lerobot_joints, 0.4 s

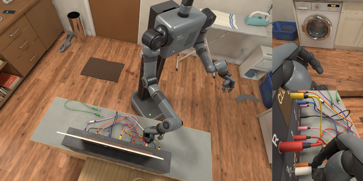R joints 11 7 9 85 -27 -105 159, 475 -472 107, 40 -36 -84, -89 -35 -28, 0, tips 14 39 122, 24 54 125, 6 45 64, -13 42 57. L joints -13 25 -26 125 -19 -80 115, 481 240 167, 48 -30 -82, -35 -93 14, 12, tips 17 -27 123, 25 -66 125, 6 -44 75, -13 -40 67. Torso joints 797. Base. Camera 594 -683 1076, -43 31 -85, 52 85 5
{"right_j1.pos": 11.4, "right_j2.pos": 7.0, "right_j3.pos": 9.5, "right_j4.pos": 85.1, "right_j5.pos": -27.2, "right_j6.pos": -105.0, "right_j7.pos": 158.6, "right_grip.pos": 0, "right_thumb_x.pos": 13.5, "right_thumb_y.pos": 39.3, "right_thumb_z.pos": 122.3, "right_index_x.pos": 24.1, "right_index_y.pos": 53.8, "right_index_z.pos": 125.2, "right_middle_x.pos": 5.6, "right_middle_y.pos": 45.2, "right_middle_z.pos": 63.6, "right_ring_x.pos": -13.5, "right_ring_y.pos": 41.8, "right_ring_z.pos": 57.2, "left_j1.pos": -12.6, "left_j2.pos": 25.0, "left_j3.pos": -26.4, "left_j4.pos": 125.5, "left_j5.pos": -19.3, "left_j6.pos": -80.4, "left_j7.pos": 114.6, "left_grip.pos": 12, "left_thumb_x.pos": 17.2, "left_thumb_y.pos": -26.6, "left_thumb_z.pos": 123.2, "left_index_x.pos": 25.2, "left_index_y.pos": -66.1, "left_index_z.pos": 124.6, "left_middle_x.pos": 5.6, "left_middle_y.pos": -43.8, "left_middle_z.pos": 74.6, "left_ring_x.pos": -13.1, "left_ring_y.pos": -40.2, "left_ring_z.pos": 66.8, "t1.pos": 797.0, "forward.pos": 0.0, "left.pos": 0.0, "turn_left.pos": 0.0}

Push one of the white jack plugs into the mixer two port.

{"right_j1.pos": 13.9, "right_j2.pos": 8.4, "right_j3.pos": 10.2, "right_j4.pos": 81.4, "right_j5.pos": -26.3, "right_j6.pos": -103.4, "right_j7.pos": 158.6, "right_grip.pos": 0, "right_thumb_x.pos": 18.9, "right_thumb_y.pos": 55.8, "right_thumb_z.pos": 116.4, "right_index_x.pos": 22.0, "right_index_y.pos": 33.3, "right_index_z.pos": 115.9, "right_middle_x.pos": 5.6, "right_middle_y.pos": 45.2, "right_middle_z.pos": 63.1, "right_ring_x.pos": -13.4, "right_ring_y.pos": 42.1, "right_ring_z.pos": 56.8, "left_j1.pos": -12.3, "left_j2.pos": 24.9, "left_j3.pos": -26.5, "left_j4.pos": 125.1, "left_j5.pos": -19.3, "left_j6.pos": -80.5, "left_j7.pos": 114.6, "left_grip.pos": 12, "left_thumb_x.pos": 16.7, "left_thumb_y.pos": -26.0, "left_thumb_z.pos": 123.1, "left_index_x.pos": 25.3, "left_index_y.pos": -66.0, "left_index_z.pos": 124.6, "left_middle_x.pos": 5.6, "left_middle_y.pos": -43.7, "left_middle_z.pos": 73.9, "left_ring_x.pos": -13.3, "left_ring_y.pos": -39.8, "left_ring_z.pos": 66.6, "t1.pos": 797.0, "forward.pos": 0.0, "left.pos": 0.0, "turn_left.pos": 0.0}
